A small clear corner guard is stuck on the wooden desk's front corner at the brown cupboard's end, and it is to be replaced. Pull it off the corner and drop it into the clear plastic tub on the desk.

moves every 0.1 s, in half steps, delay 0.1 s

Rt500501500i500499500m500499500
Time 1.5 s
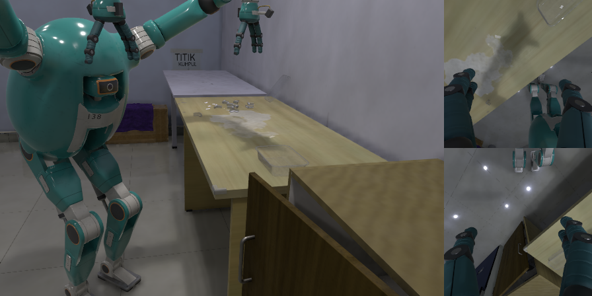C520 R431523483500600499553501585126t500425646i512574647m488574647e382479429 L525520551499600500447500415126t500575645i512426647m488426647e490479614

R507506497500504500500t500509500i500491500m500491500
R519514491503512500500t500512500i500488500m500488500
R533524482503520500500t500511500i500489500m500489500
R546536474503530500500t500508499i500490499m500490499
R558548471501538498500t500506500i500489500m500489500
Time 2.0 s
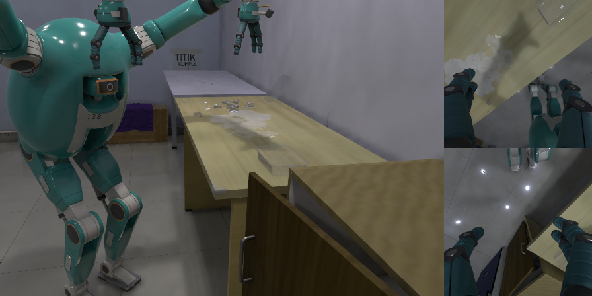C520 R438529479500600501565499576104t500439646i512559647m488559647e384482428 L525520551499600500447500415126t500575645i512426647m488426647e490479614

R567554465501544498500t500506500i500489500m500489500
R571558463503546500500t500506500i500488500m500488500e530518502
R573560461503548500500t500507500i500489500m500489500
R571560463501548498500t500508500i500496500m500496500
R571562463501548498500t500508500i500495500m500495500
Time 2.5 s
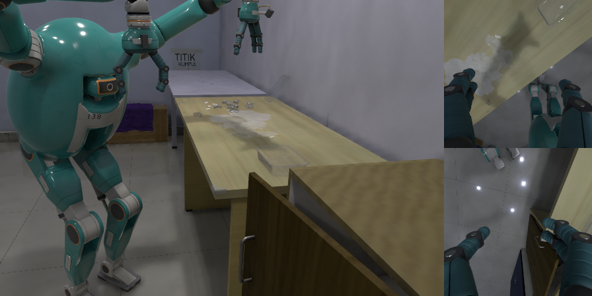C520 R455543471501600503589498545080t500447646i512544647m488544647e391487428 L525520551499600500447500415126t500575645i512426647m488426647e490479615

R570562464501548498500t500509500i500496500m500496500
R570564464503548500500t500498500i500499500m500499500
R570564464503548500500t500504500i500494500m500494500e541528512
R569564466503548500500t500502500i500499500m500499500e539530514
R567564465503546500500t500504500e544534517
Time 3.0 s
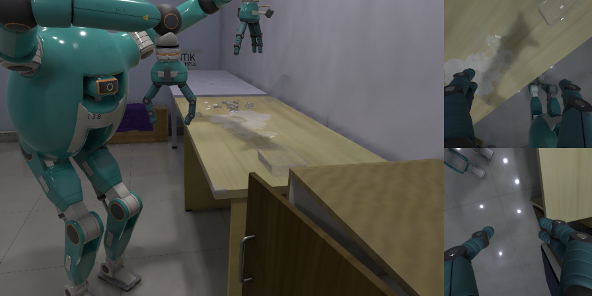C520 R474560461502600504600498500068t500454646i512540647m488540647e403495431 L525520551499600500447500415126t500575645i512426647m488426647e490479614

R567568465503548500500t500501500i500499500m500499500
R566568467501548498500t500509499i500493499m500493499
R563570467503546500500t500503500i500501500m500501500
R560570469504546498500i500502500m500502500
R553566474503542500500t500498500
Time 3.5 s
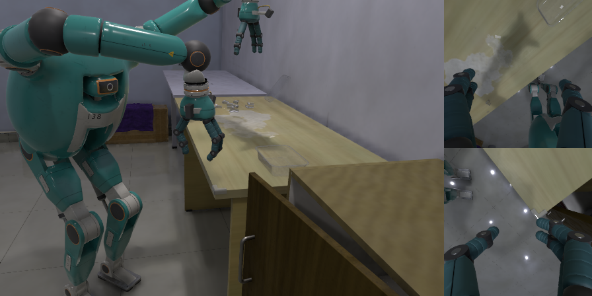C520 R492579451504600506590500456059t500461646i512537647m488537647e416508437 L525520551499600500447500415126t500575645i512426647m488426647e490479615

R545560478503536500500
R537552483503530500500 L500500500
R528542486501522498500
R520532490500514500500
R512518494500508500500
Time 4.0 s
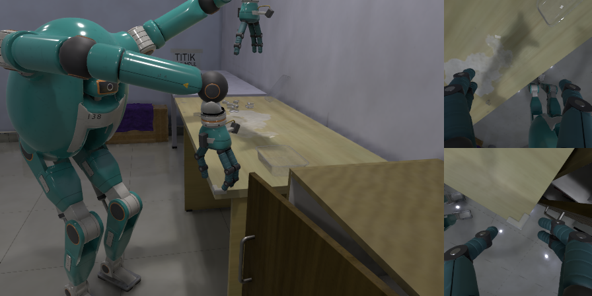C520 R503595446505600507573501432063t500459646i512539647m488539647e427523447 L525520551499600500447500415126t500575645i512426647m488426647e490479614

hold
hold
hold
R500512503t500505500i500495500m500495500
R500522507
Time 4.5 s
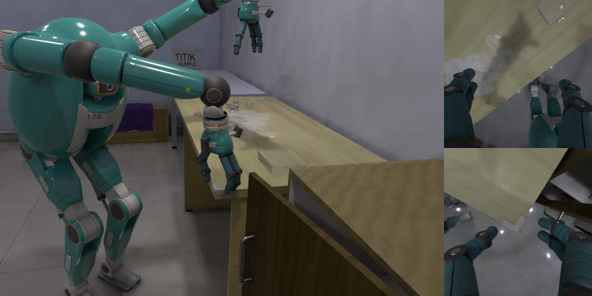C520 R504596446505600507572501431063t500459646i512539647m488539647e428523448 L525520551499600500447500415126t500575645i512426647m488426647e490479614

R497526510t500505500i500495500m500495500e502504501
R497520508t500505500i500495500m500495500
R499512504t500505500i500495500m500495500
R500504503t500505500i500495500m500495500
R502502501t500505500i500495500m500495500
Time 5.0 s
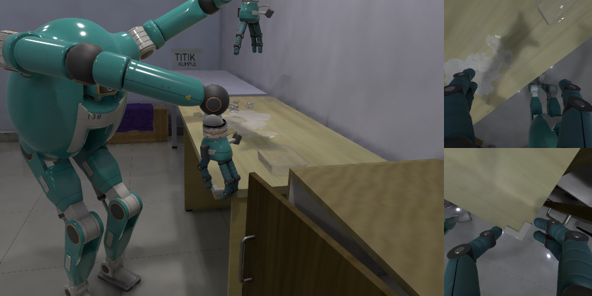C520 R503601448505600507572501431047t500467646i512531647m488531647e428525448 L525520551499600500447500415126t500575645i512426647m488426647e490480614

R502500501t500501500i500495500m500495500
Ri500495500m500495500
Rt500499500i500499500m500495500
Rm500495500
Rm500495500
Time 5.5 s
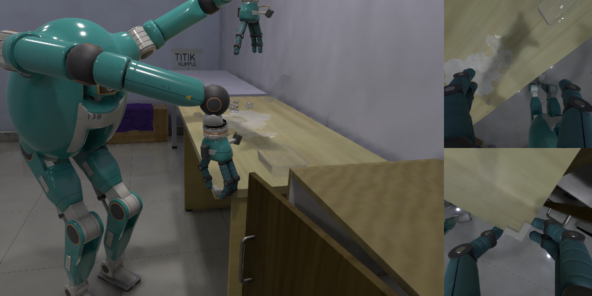C520 R504601448505600507572501431042t500467646i512529647m488524647e428525448 L525520551499600500447500415126t500575645i512426647m488426647e490480614

Rm500495500
Rm500495500
Rm500495500
Rm500495500
Rm500498500
Rt500510498i500492498m500494498
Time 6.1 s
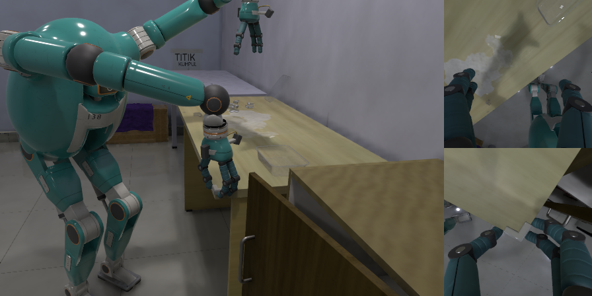C520 R504601448505600507572501431039t500467646i512529647m488518647e428525448 L525520551499600500447500415126t500575645i512426647m488426647e490480614

Rt500519495i500485496m500487495
Rt500525491i500480494m500482492
Rt500523492
Rt500523492i500479494m500482493
hold
R502498504492502501500
R502496504484502501500
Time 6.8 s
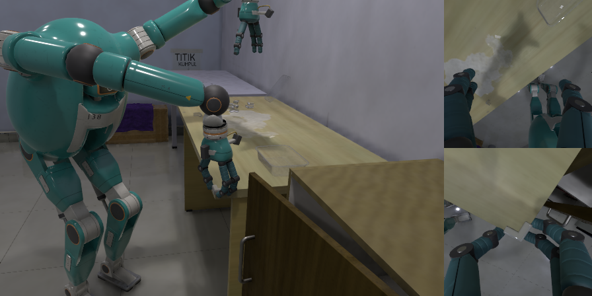C520 R504601448505600504572500431033t500471645i512527646m488516646e428525449 L525520551499600500447500415126t500575645i512426647m488426647e490480614

R502494504482500501500
R500492503484500501500
R500490503490502500500
R502490501
R502492501
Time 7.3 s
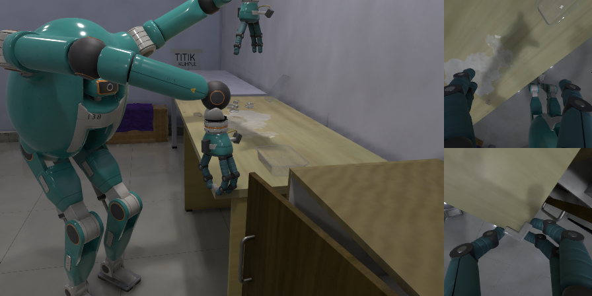C520 R503599448504600493572493431033t500472645i512527647m488516647e429521450 L525520551499600500447500415126t500575645i512426647m488426647e490480614

R500492500
hold
Rt500517495i500484495m500486494
Rt500515496i500485496m500487495
hold
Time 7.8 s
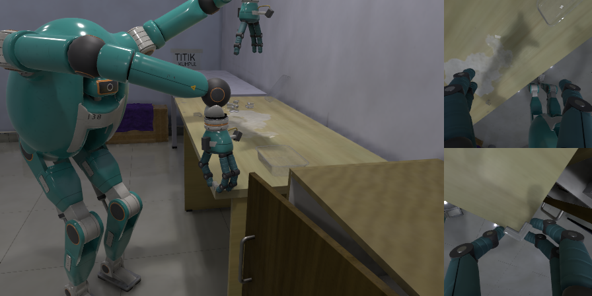C520 R504598448504600493572493431033t500471645i512527647m488516647e429521450 L525520551499600500447500415126t500575645i512426647m488426647e490480614

R500498500
R505480504502502494500
R512458511507506487500
R527442524510512480500
R544438542513514475500
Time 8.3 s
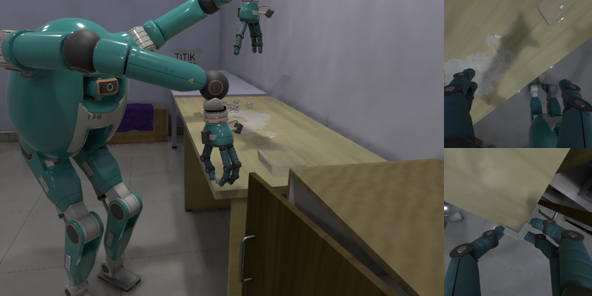C520 R507591451513599497568489427033t500471645i512527647m488516647e427516447 L525520551499600500447500415126t500575645i512426647m488426647e490480614

R559446555514516473500e506476512
R567458561514516473500
R570470563514516471500
R572480564514516471500
R574492568514516471500t500517495m500486494
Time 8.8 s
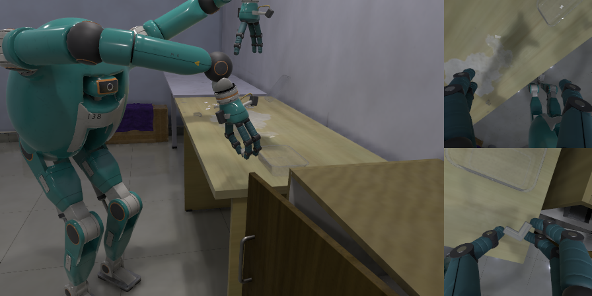C520 R526580468538592506552484416033t500471645i512527647m488516647e430514452 L525520551499600500447500415126t500575645i512426647m488426647e490479614

R574506568514516471500e527518542
R572520564514516471500t500520494i500483495m500485494
R570532563514516471500t500522493i500481494m500483493
R558546552513514475500t500523492i500480493m500482492
R545552543512512477500i500480494
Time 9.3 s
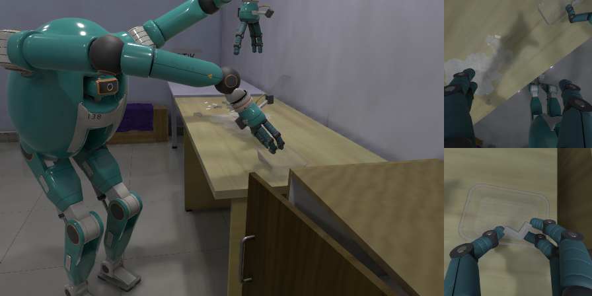C520 R544584484560579510536484408033t500471645i512527647m488515646e436521463 L525520551499600500447500415126t500575645i512426647m488426647e490479614

R530548527509510481500
R517536515505506486500
R508518506t500521494i500482495m500485494
Rt500516495i500486496m500488495
R500500500
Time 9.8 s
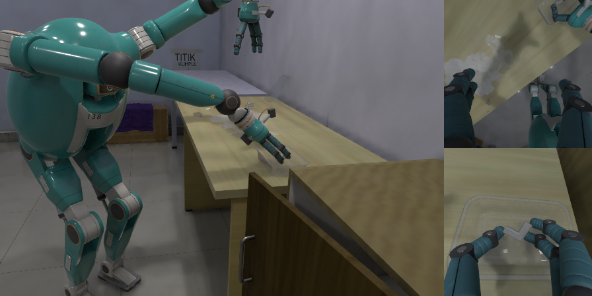C520 R550593490570571510529485405033t500471645i512526646m488515646e439531470 L525520551499600500447500415126t500575645i512426647m488426647e490479614

hold
Rt500512497i500489498m500491497
R501498498500502500500t500504499i500496499m500497499
Rt500499500i500501500m500501500
R500498500t500498500i500502500m500502500
R500498500t500497500i500503500m500503500
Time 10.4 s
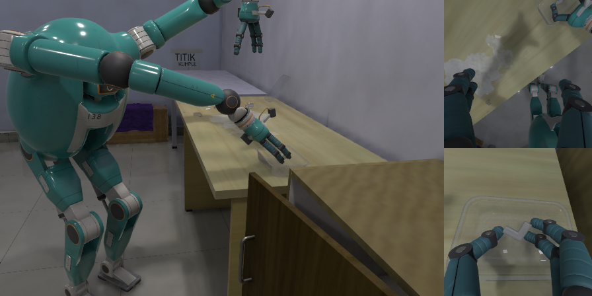C520 R550593490570571510528485405037t500468645i512528647m488517647e439531470 L525520551499600500447500415126t500575645i512426647m488426647e490479614

R500496500t500496500i500504500m500504500
R500494500t500490500i500510500m500519500
R496486499t500493500i500507500
R491476499t500498500
R482458497e491448471
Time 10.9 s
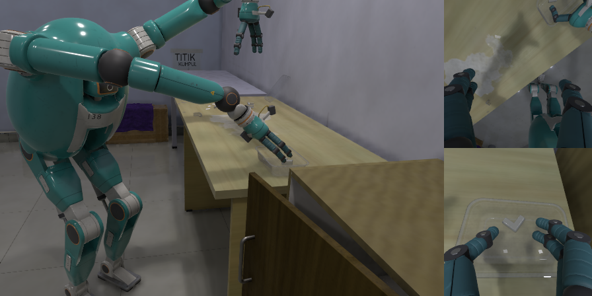C520 R549590489570571510528485405058t500460645i512536647m488534647e438528468 L525520551499600500447500415126t500575645i512426647m488426647e490479614

R471444496e485428462
R462436495m500501500
R456440495
R462454495
R472470497
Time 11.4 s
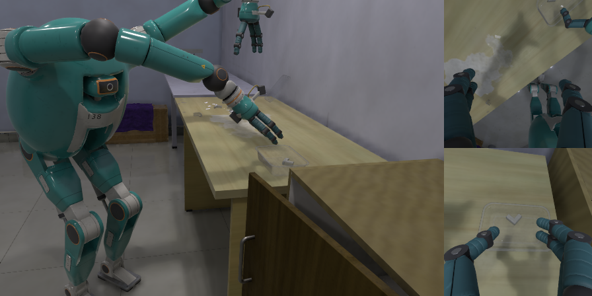C520 R540575488571570509528485405058t500462645i512537647m488536647e434512459 L525520551499600500447500415126t500575645i512426647m488426647e490479614

R486486499
R496494499
hold
hold
hold
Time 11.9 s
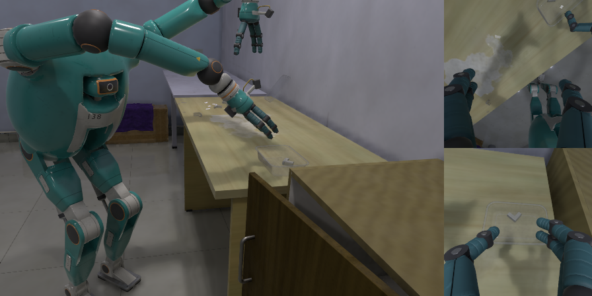C520 R538572488570571509528485405058t500462645i512537647m488536647e431507456 L525520551499600500447500415126t500575645i512426647m488426647e490479614

hold
hold
hold
hold
hold
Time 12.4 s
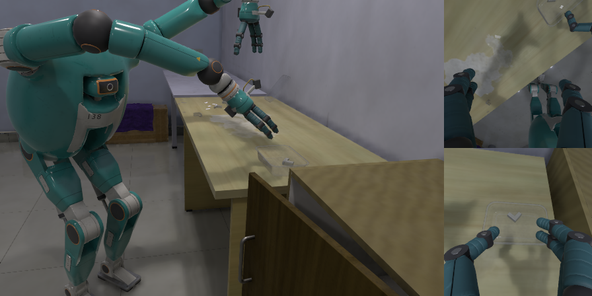C520 R538573488570571510528485405058t500462645i512537647m488536647e431507456 L525520551499600500447500415126t500575645i512426647m488426647e490479614

done
